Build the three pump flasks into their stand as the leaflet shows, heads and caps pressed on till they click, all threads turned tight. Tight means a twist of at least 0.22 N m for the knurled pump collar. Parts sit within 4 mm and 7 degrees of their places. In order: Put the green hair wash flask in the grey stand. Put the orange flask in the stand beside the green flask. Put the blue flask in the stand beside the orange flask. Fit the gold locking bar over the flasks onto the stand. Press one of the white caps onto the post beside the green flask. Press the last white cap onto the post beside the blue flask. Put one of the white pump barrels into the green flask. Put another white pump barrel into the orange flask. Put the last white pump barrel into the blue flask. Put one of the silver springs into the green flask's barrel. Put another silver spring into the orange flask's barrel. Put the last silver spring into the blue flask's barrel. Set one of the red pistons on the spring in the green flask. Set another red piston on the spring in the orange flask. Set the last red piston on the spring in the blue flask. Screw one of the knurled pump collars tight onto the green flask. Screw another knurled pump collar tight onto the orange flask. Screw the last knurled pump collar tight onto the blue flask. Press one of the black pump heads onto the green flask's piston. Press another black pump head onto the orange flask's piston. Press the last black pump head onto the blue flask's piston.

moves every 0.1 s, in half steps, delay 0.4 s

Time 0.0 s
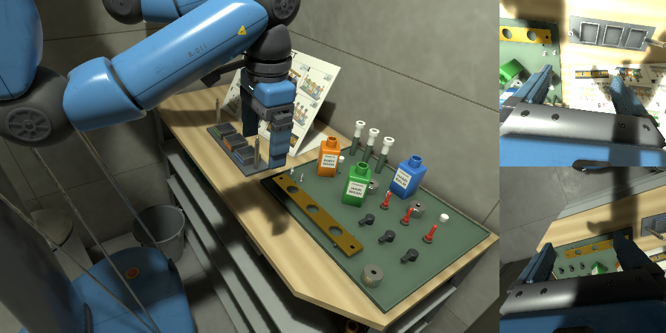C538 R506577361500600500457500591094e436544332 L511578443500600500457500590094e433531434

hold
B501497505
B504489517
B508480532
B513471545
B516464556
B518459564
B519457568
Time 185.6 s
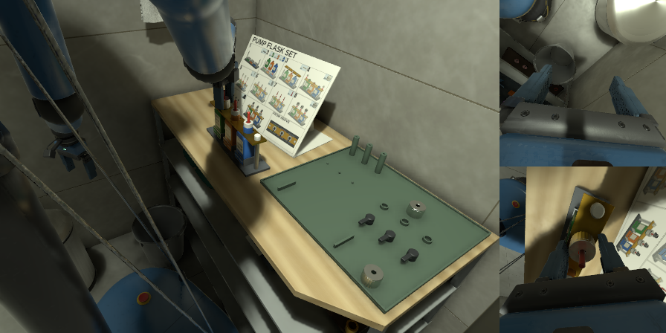C538 R480613477499600501548500588049e481548397 L353675459500600500408500539094e396578403

R516426488500494500504
R538446473498486499500
R561472457498476499500
R584494442500468500500
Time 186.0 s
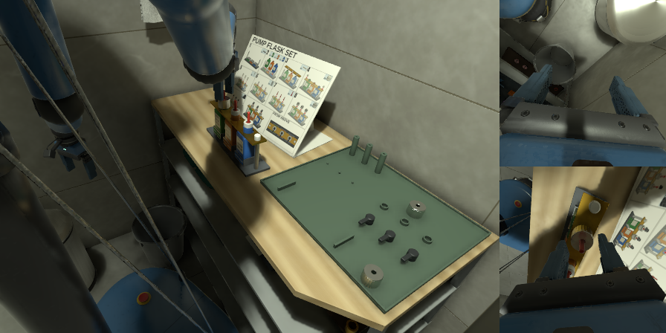C538 R480601477499600501548499588049e481549396 L353675459500600500408500539094e396578403

R596514432500464500500
R597524431498462499500
R597528431498462499500
R596528432498462499500
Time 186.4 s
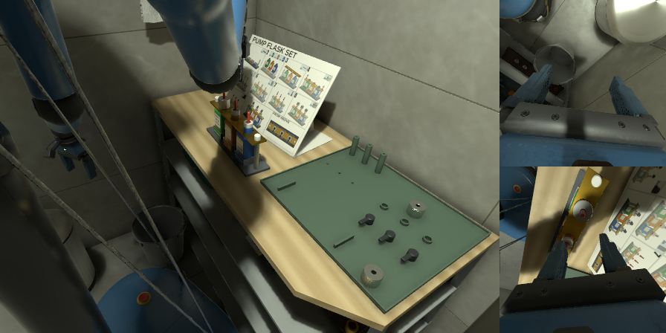C538 R493593468500600501532499595053e486555390 L353675459500600500408500539094e396578403

R594528432498462499500
R594528432498464499500
R596530432498464499500
R595530434500462500500
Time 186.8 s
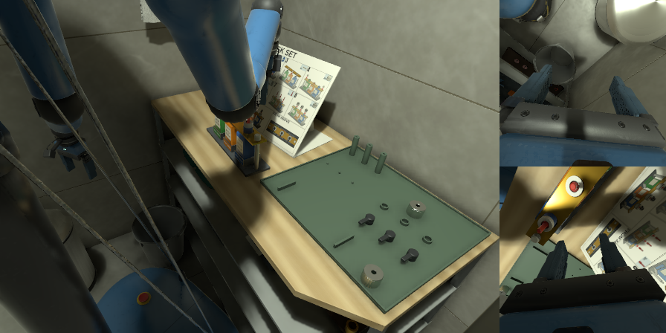C538 R514599453499600501503499600053e494563378 L353675459500600500408500539094e396578403

R595530434500462500500
R593530433499464497500
R593530433499464497500
R594532432500462500500
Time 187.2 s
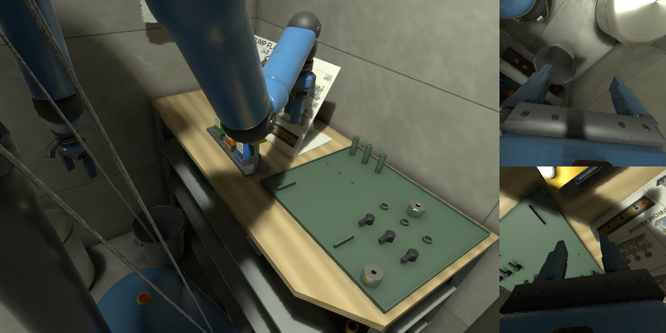C538 R536606438499600501475499597053e501567368 L353675459500600500408500539094e396578403

R593532433500462500500
R593532433499462497500
R595530434499464497500
R595530434500464500500
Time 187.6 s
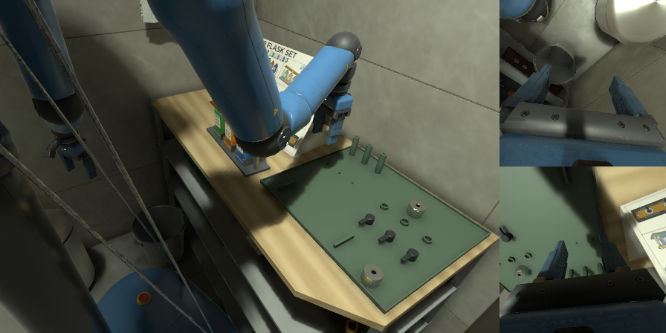C538 R557613423499600501448499586053e508568362 L353675459500600500408500539094e396578403

R595530434501462498500
R595532434499462497500
R594530436499464497500
R591528437501464498500
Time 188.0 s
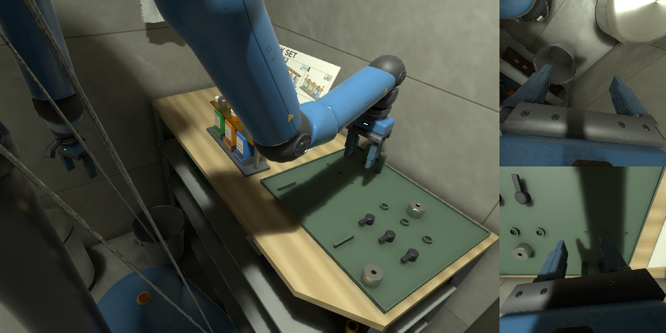C538 R578620408498600500426499568053e517566358 L353675459500600500408500539094e396578403

R579524446501470498500
R559518460498478499500
R536510477498486499500
R514502492
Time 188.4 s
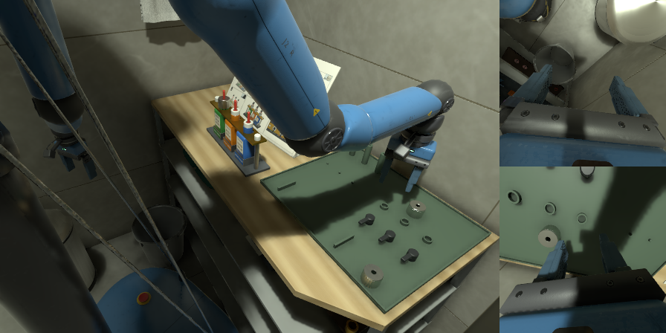C538 R598627393499600500410499544053e529560355 L353675459500600500408500539094e396578403

R501498498501498498500
hold
R500500500
R502510501
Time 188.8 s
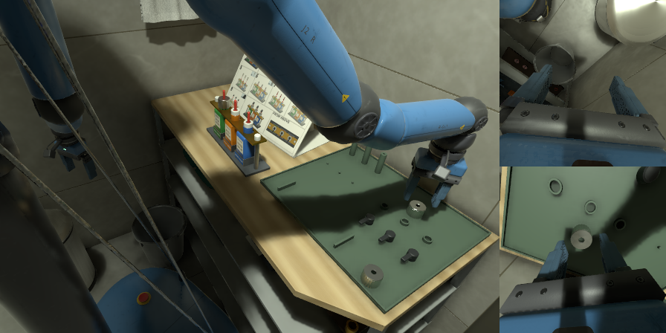C538 R607630387499600500406499534053e537554355 L353675459500600500408500539094e396578403

R502526504
R501538503498502499500
R502540501
R500532500
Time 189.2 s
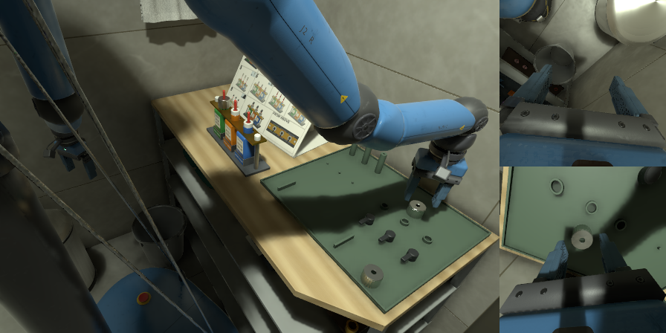C538 R607631387499600500406499533053e537554355 L353675459500600500408500539094e396578403

R500516500
R500506500
hold
hold
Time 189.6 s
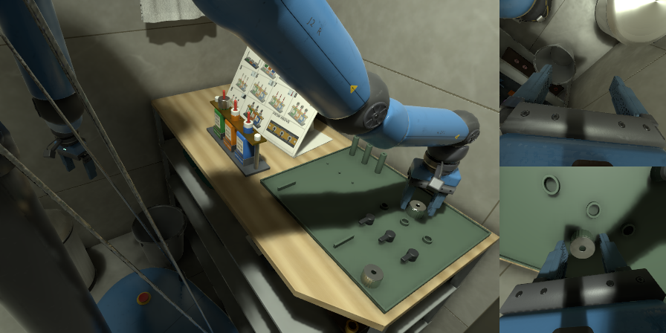C538 R608639388500600499406500534053e541550357 L353675459500600500408500539094e396578403

R500500500500500500476
hold
hold
hold
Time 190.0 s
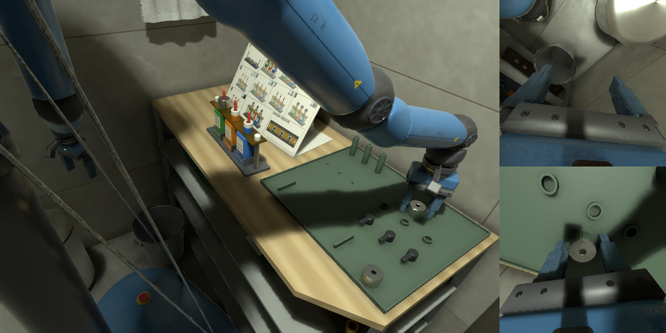C538 R608640388500600499406500534053e541549357 L353675459500600500408500539094e396578403

hold
hold
hold
hold
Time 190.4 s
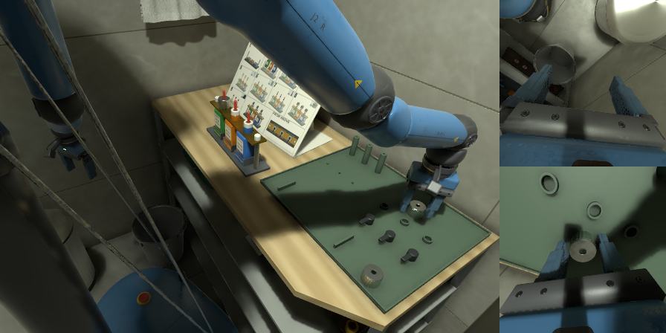C538 R608640388500600499406500534039e541549357 L353675459500600500408500539094e396578403

R496476502500496500500
R487452506500490500500
R463442520500472500500
R435444537500452500500
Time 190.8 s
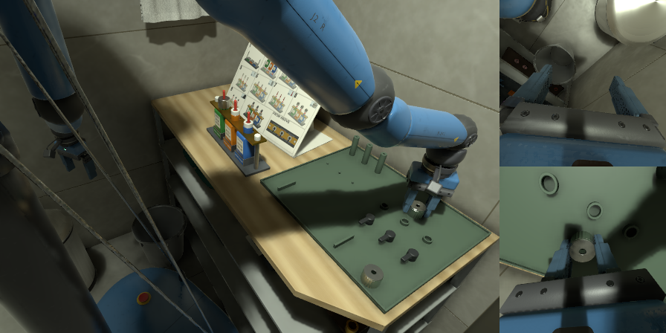C538 R608640388500600499406500534038e541549357 L353675459500600500408500539094e396578403

R415454548500438500500
R407468555499430502500
R403478558499428502500
R402484559501426503500
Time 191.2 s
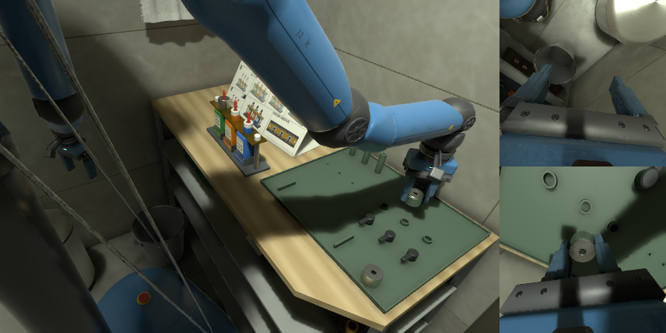C538 R600628392500600500401500513038e530559355 L353675459500600500408500539094e396578403

R403486558501426503500
R403486558500426500500
R403484558500426500500
R403484558500426500500
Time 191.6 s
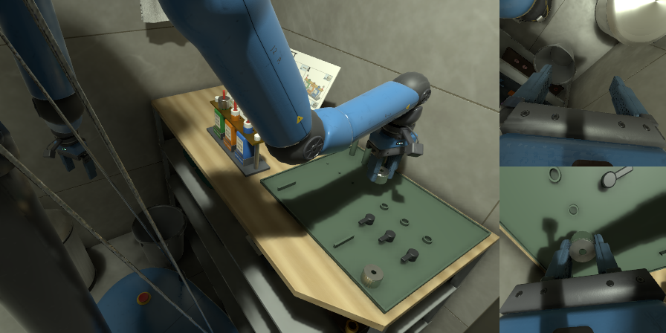C538 R579623404500600500408500460038e515567356 L353675459500600500408500539094e396578403

R403486558499426502500
R404486556499428502500
R407486555502430501500
R410486553502432501500
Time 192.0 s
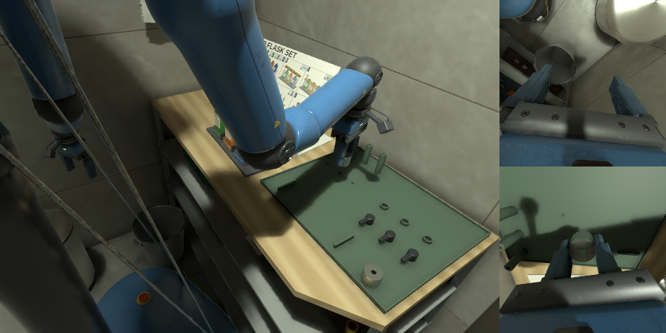C538 R557619417501600500444500417038e505570357 L353675459500600500408500539094e396578403

R427488544499444502500
R450492531499462502500
R474496517502480501500
hold
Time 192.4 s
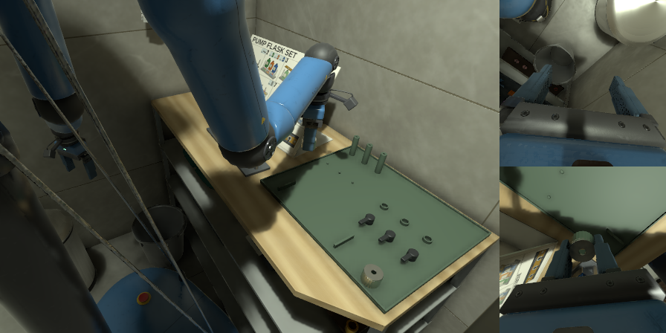C538 R536616429501600500496500400038e498571360 L353675459500600500408500539094e396578403

hold
R501500498500500500500
R500498500
R500490500e500492500 L500492500e500492500
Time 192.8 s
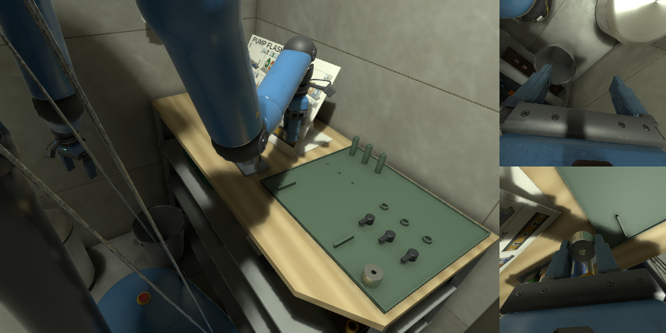C538 R529615434501600500515500401038e496570362 L353675459500600500408500539094e396578403

R500476500e500476500 L500476500e500476500
R500462500e500462500 L500460500e500462500
R498452499e502458501 L500450500e502458497
R498448499e501458503 L501448498e503460495
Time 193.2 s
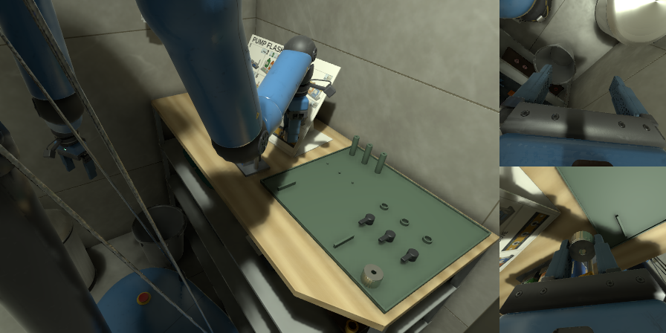C538 R529614434501600500515500401038e496570362 L353674459500600500408500539094e396577403

R500454500e502460501 L501456498e501460498
R500458500e500460500 L500462500e500460500
R500464500e500460500 L500464500e499460502
R500474500e499460497 L500472500e494460506
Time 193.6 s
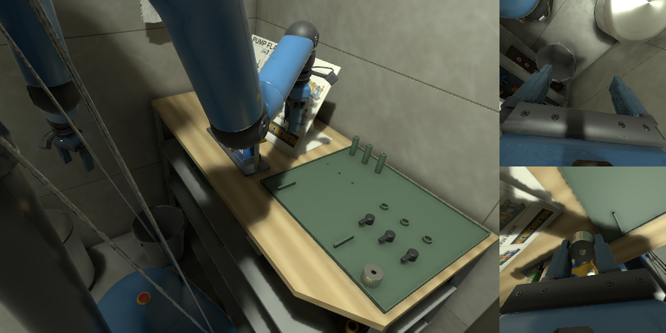C538 R529604434501600500515500401038e496561362 L353663459500600500408500539094e396569402

hold
hold
hold
hold
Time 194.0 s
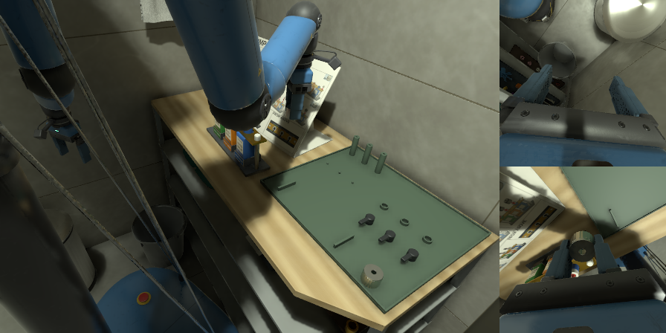C538 R529596434501600500515500401038e496552362 L353656459500600500408500539094e396560403

hold
R480496511500486500500
R457492524500468500500
R434490539500450500500
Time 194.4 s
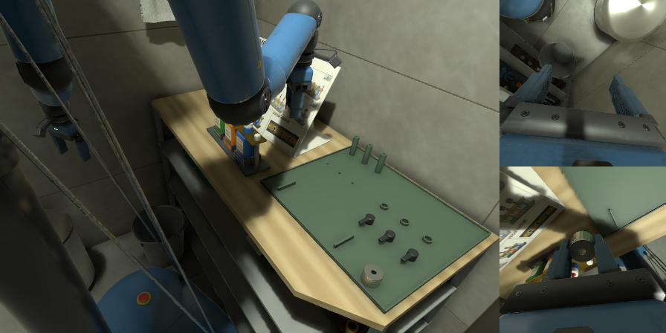C538 R529596434501600500515500401038e496552362 L353656459500600500408500539094e396559403

R417488549500436500500
R409488554500432500500
R410492553501434503500
R413496552501434503500
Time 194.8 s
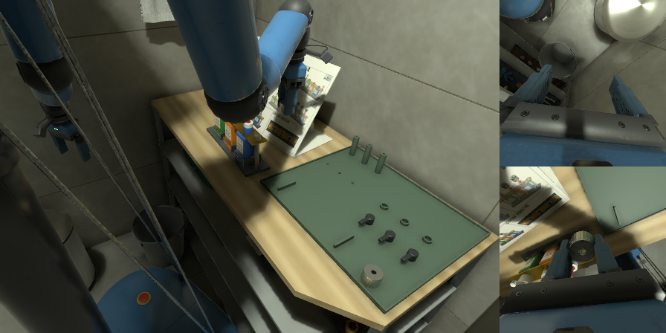C538 R521595439501600500537500407038e494551365 L353656459500600500408500539094e396559403

R413498552502434501500
R428502542500446500500
R452506528500464500500
R476504514502482501500
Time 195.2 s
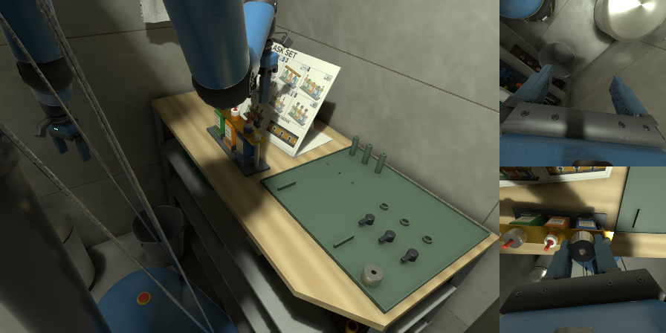C538 R501594450500600500579500438038e488548373 L353656459500600500408500539094e396559403

R493500505502494501500
hold
hold
R504512505
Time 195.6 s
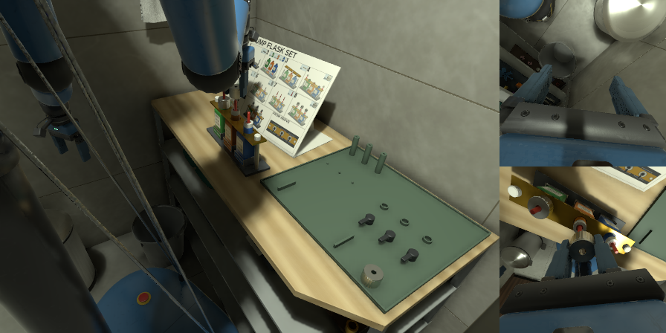C538 R489595457500600500593500464038e484545378 L353656459500600500408500539094e396559403

R505524507
R504532505
R502536501
R501530498
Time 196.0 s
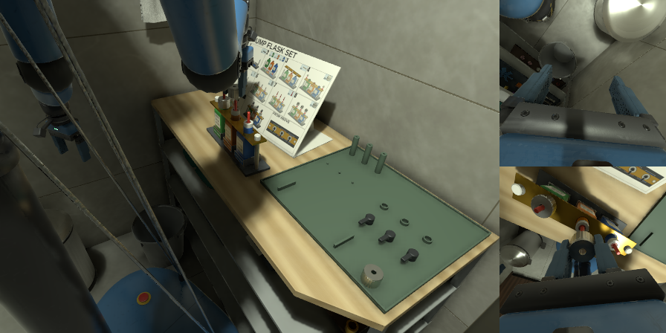C538 R489596458500600501594500465038e484545378 L353656459500600500408500539094e396559403

R501520498
R500514500
R500514500
R499518502
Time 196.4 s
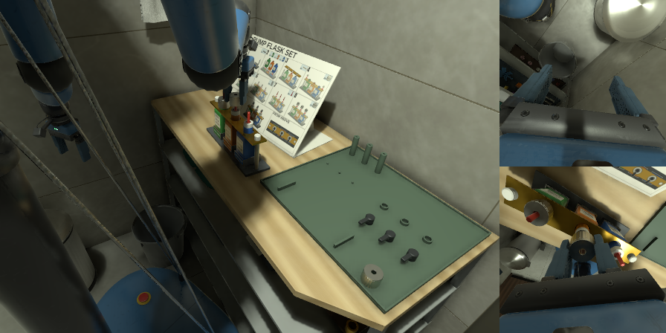C538 R490603458500600500593500465038e484545378 L353656459500600500408500539094e396559403

R500526500
R500526500
R501522498
R500512500
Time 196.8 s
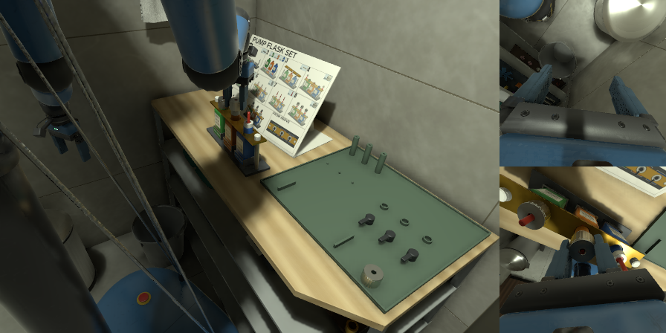C538 R490607459500600500593500465038e484545379 L353656459500600500408500539094e396559403

hold
L500500500
hold
R501504498500508500500
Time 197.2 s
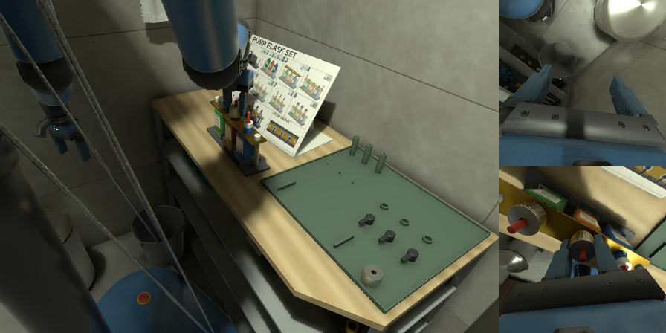C538 R490611459500600500594500465038e484544379 L353656459500600500408500539094e396559403

R501506498500544500500
R501506498499586502500
R501506498499604502500
R501506498500606500500
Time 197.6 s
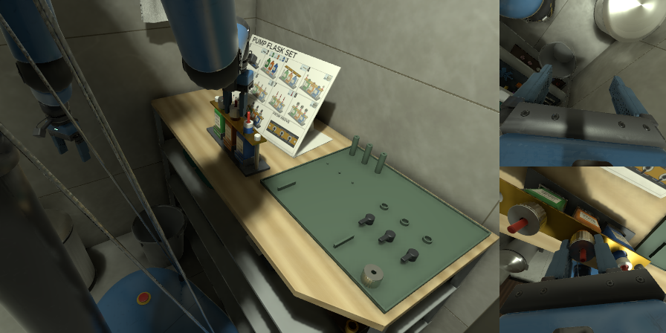C538 R490611459500600501593500462038e484544379 L353656459500600500408500539094e396559403

R501504498500606500500
R501504498499608502500
R501504498499608502500
R501504498500608500500
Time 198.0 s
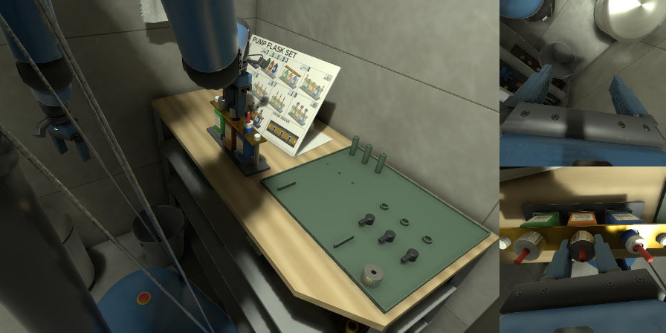C538 R490611459500600501545501411038e484544379 L353656459500600500408500539094e396559403

R501504498500608500500
R501504498499608502500
R501504498499608502500
R501504498500606500500
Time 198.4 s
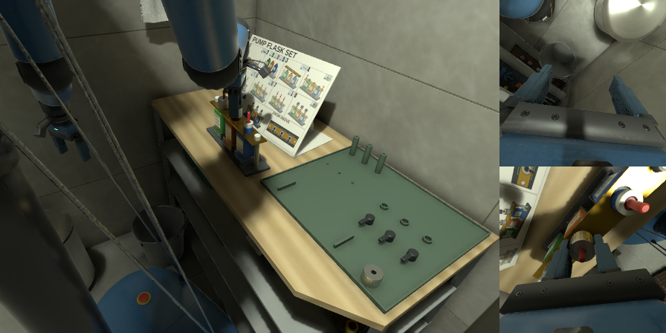C538 R490611459500600501466501406038e484544379 L353656459500600500408500539094e396559403

R500504496500606500500
R500504496500608500500
R499504497499608502500
R499504497499606502500
